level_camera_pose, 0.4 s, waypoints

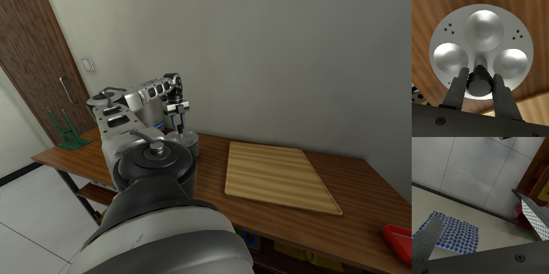R 360 -31 -343, 0 100 0, -31 0 95, 110. L -128 301 601, 6 100 -7, 79 0 62, 32. Base. Head 72 31. Camera 482, 0 51 86, 100 0 0
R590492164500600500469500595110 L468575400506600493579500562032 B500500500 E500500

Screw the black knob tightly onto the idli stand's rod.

R590492165500600500469500595110 L469576401499600492597499476023 E499500
